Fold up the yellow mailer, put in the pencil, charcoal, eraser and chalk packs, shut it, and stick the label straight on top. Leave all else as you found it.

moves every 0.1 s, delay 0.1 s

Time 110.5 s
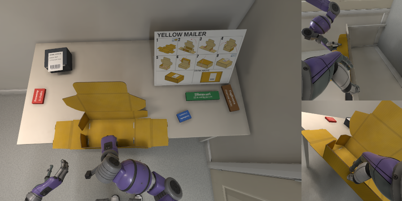C572 R452716262501600495475505597000t518542624i523555626m504552624r487548621e516707215 L386733241489549586404518478059t515490625i521416626m504416626r487415621e362692125

R501501492t499531483m501494497
R501501494
hold
Rt499531484r501496498
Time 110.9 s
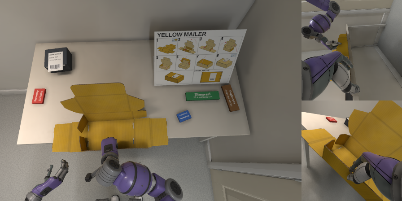C572 R452716260501600495475505597000t518542624i523555625m505552624r487549621e517707214 L386733241489549586404518478059t515490625i521416626m504416626r487415621e362692125

hold
L499502500501500501500
L493510502505501506500
L487519504510503510500
L484523505513503512500
Rt498531483m500494497r501495497 L485522508513503512500e535527512
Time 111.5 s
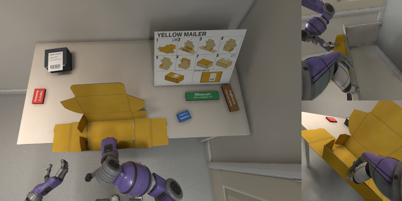C572 R452716260501600495475505597000t518542624i523555625m505552624r487549621e517707214 L383738243488539591402510482059t515490625i521416626m504416626r487415621e372699126

L488516520509502509500e520526522
L491509533505502505500
L489496536502502501500
R500500500 L488484531501503497500
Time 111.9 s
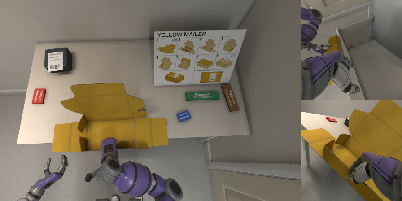C572 R452716260501600495475505597000t517542624i523555625m504552624r487548621e516708214 L378743253487526596401501487059t515490625i521416626m504416626r487415621e375709138

L491471519500503490500
Rt497531483i497479490r502494497 L496461508500501485500
L505458504500500482500
L513461504499501481500e490494499
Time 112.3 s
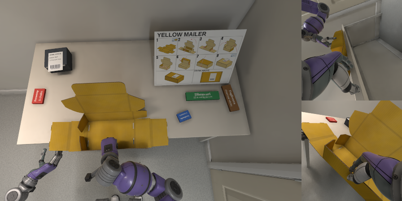C572 R452716260501600495475505597000t517542624i521555625m504552624r488548621e516707214 L375730260494527596402517489059t515490625i521416626m504416626r488415621e369708142

L519466505496502482500e486493502
Rt498531484m500494498r501496498 L522470505494503483500
L524475505493504484500
L525479506492506484500
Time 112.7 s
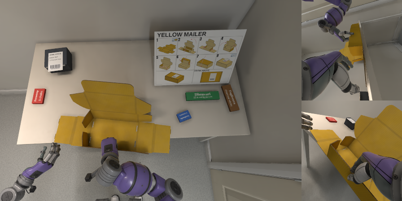C572 R452716260501600495475505597000t516542624i519556626m504552624r489546620e517707214 L384716262505534594410541490059t515490625i521416626m504416626r487415621e362705143

Ri501477489r500499499 L523484506491507485500
L522487507490507486500
L520491507490508486500e482495520
L520494508490509487500
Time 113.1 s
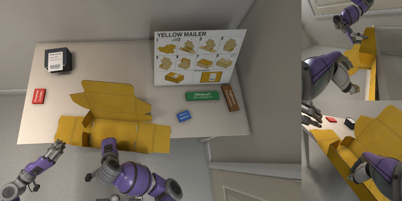C572 R452716260501600495475505597000t516542624i519556626m504551624r488546620e516707214 L395710264523544587419559491059t515490625i521416626m504416626r487415621e355703151

L521497510490510490500
L523499512489512492500
L525501514489514494500
Rt497531483r500499500 L526501514489514495500
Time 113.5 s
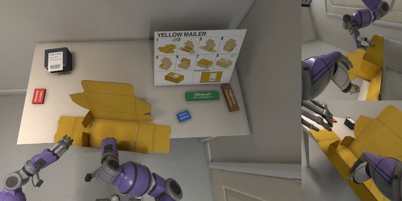C572 R452716260501600495475505597000t516542624i519556626m504551624r488546620e516707214 L405709268543552574427569493059t515490625i521416626m504416626r487415621e349702164

L522498513488514497500
L516495510488514498500
L512493508487514499500e490487538
L511492508487513499500e492486537
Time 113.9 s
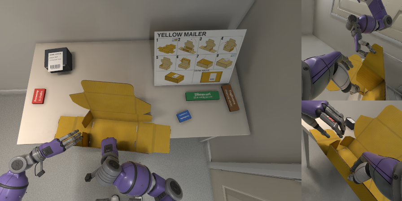C572 R452716260501600495475505597000t516542624i519556626m504551624r488546620e516707214 L414708272559561553429571496059t515490625i521416626m504416626r487415621e345698181

L511492508487512501500e496486537
L513493507486512504500
L512495506487511506500
L511496506488510508500
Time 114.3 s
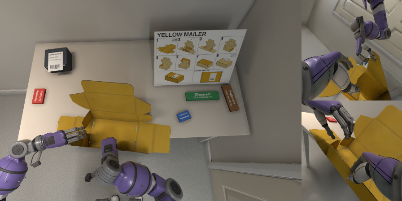C572 R452716260501600495475505597000t516542624i519556626m504551624r488546620e516707214 L420706274564572528426567495059t515490625i521416626m504416626r487415621e344692197

L510497503492506512500
Rt496531484 L508496501496502516500
L506496500499500518500
L506497501500500519500
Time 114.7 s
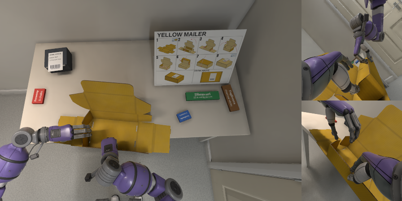C572 R452716260501600495475505597000t516542624i519556626m504551624r488546620e516707214 L423705275550585516414551495059t515490625i521416626m504416626r487415621e344686206

L506498501499500519500
L506497501499500517500
L503498500499500511500
L501499500500500504500
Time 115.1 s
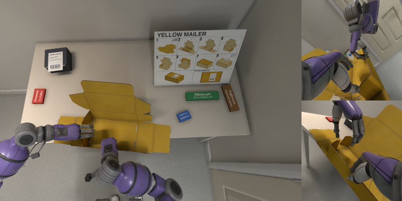C572 R452716260501600495475505597000t516542624i519556626m504551624r488546620e516707214 L425704275526595515404527495059t515490625i521416626m504416626r487415621e345680214

hold
Rt495531483m501496497r500500501
hold
L500502500
Rr500501500 L500505500
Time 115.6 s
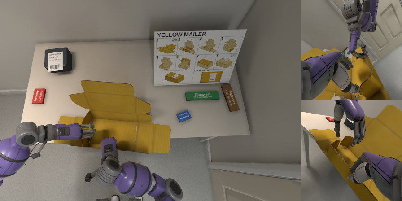C572 R452716260501600495475505597000t516542624i519556626m504552624r488547621e516707214 L425704275525596515404526494059t515490625i521416626m504416626r487415621e345680214

L500506500500500501500
L500506501
Rt495530484m500496499r500498499 L500506501501500501500
L500506500
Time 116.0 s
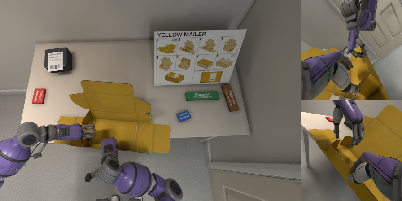C572 R452716260501600495475505597000t516542624i519556626m504552624r488548621e516707214 L425707276524596515403525495059t515490625i521416626m504416626r487415621e345681213

L500506500501500501500
L501506501501499503500
L502505502502499505500
L502504503504499506500
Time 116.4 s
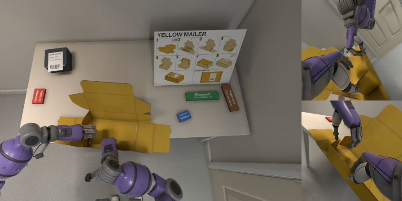C572 R452716260501600495475505597000t515542624i519556626m504552625r488547621e516707214 L425709276521596517403522494059t515490625i521416626m504416626r487415621e345681214

L501505503504500507500
L501505502504500506500
L501505502503499505500
L501505502503499505500
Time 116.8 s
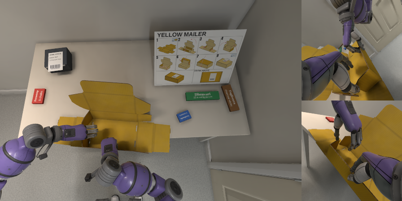C572 R452716260501600495475505597000t515542624i519556626m504552625r488547621e516707214 L425712277512597523401513495059t515490625i521416626m504416626r487415621e346681215

L501504502503500505500
L501505502503500505500
L501506502503500505500
Rt494530484m501496498 L501505502503500504500e500497503
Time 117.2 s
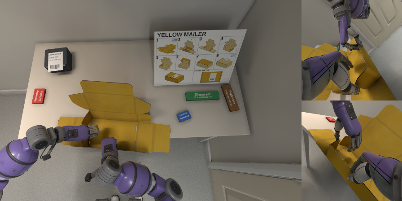C572 R452716260501600495475505597000t515542624i519556626m504552625r488547621e516707214 L425714278504596527400506494059t515490625i521416626m504416626r487415621e347681216

L500503502502500503500
hold
L500501500
hold
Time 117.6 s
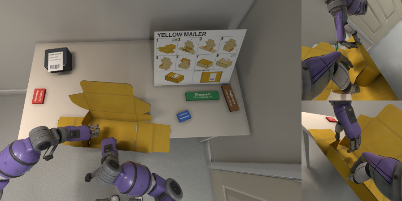C572 R452716260501600495475505597000t515542624i519556626m505552625r488547621e516707214 L425715279501596529400503495059t515490625i521416626m504416626r487415621e347681217

Rt498527486
Rt496513495i500490496m500498499r500499500
Rt499500500i500501500m500501500r500501500
Rt500499500
Rt500499500i500502500m500502500r500502500
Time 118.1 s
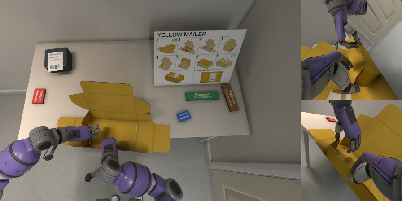C572 R452716259501600495475505597000t516540625i519557626m505553625r488547621e516707214 L425715279501596529400503495059t515490625i521416626m504416626r487415621e347681217

Rt499498500i500502500m500502500r500503500
Rt499497499i500504500m500504500r500505500
Rt499490499i500508499m500509500r500514501
R500500500i501505500r500511500
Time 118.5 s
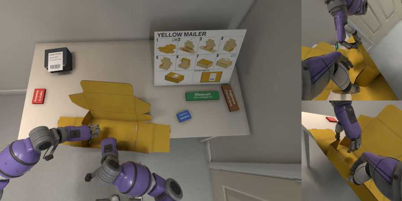C572 R452716259501600495475505597008t515536624i519562625m505558625r488554621e517707214 L425715279501596529400503495059t515490625i521416626m504416626r487415621e347681217

Rt500494500i501502500r500509501
Ri501499500r500505500
R500490499503502501500t500497501i501502500m500504501r500506500
R500477497507505502500t500499501i501501500m500502501r500503500
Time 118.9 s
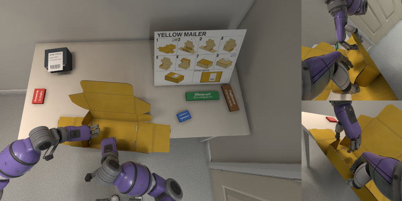C572 R452715259500600497476503597019t515530624i521564625m505564625r488564621e516707214 L425715279501596529400503495059t515490625i521416626m504416626r487415621e347681217

R505472499509504500500t500494500i500506500m500507500r500507500
R512474502508501498500i500505500
R522482507505494495500
R531488511502488493500t500498500
